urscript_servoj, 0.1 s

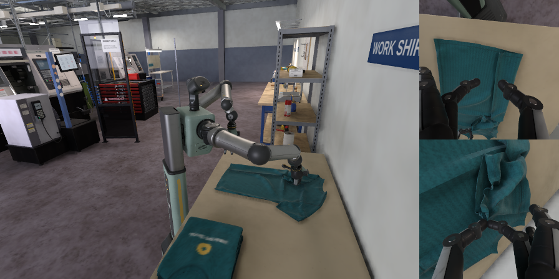R joints 98 81 -112 103 -44 0 85, 570 -428 62, 48 24 -84, 75 38 54, 0, tips 0 -12 143, 23 78 145, 0 3 141, -23 78 145. L joints 123 -2 -90 123 -69 26 91, 277 -84 204, 0 0 -100, 63 78 0, 32, tips 0 25 145, 23 -101 131, 0 -24 147, -23 -103 129. Torso joints 681. Base. Camera -370 -1327 822, 34 87 -36, 93 -38 -3
servoj([1.7139, 1.4119, -1.9593, 1.8062, -0.7603, 0.0064, 1.4787]) # right
rq_move(255) # right
set_thumb([0.000, -0.012, 0.143]) # right
set_index([0.023, 0.078, 0.145]) # right
set_middle([0.000, 0.003, 0.141]) # right
set_ring([-0.023, 0.078, 0.145]) # right
servoj([2.1389, -0.0436, -1.5758, 2.1384, -1.2117, 0.4528, 1.5813]) # left
rq_move(191) # left
set_thumb([0.000, 0.025, 0.145]) # left
set_index([0.023, -0.101, 0.131]) # left
set_middle([0.000, -0.024, 0.147]) # left
set_ring([-0.023, -0.103, 0.129]) # left
set_torso([0.681])
set_base([0.000, 0.000, 0.0000])

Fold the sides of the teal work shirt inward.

servoj([1.7010, 1.4288, -1.9596, 1.7877, -0.7496, 0.0149, 1.4633]) # right
set_thumb([0.000, 0.015, 0.127]) # right
set_middle([0.000, -0.027, 0.120]) # right
set_index([0.023, -0.103, 0.128]) # left
set_base([0.000, 0.000, 0.0003])
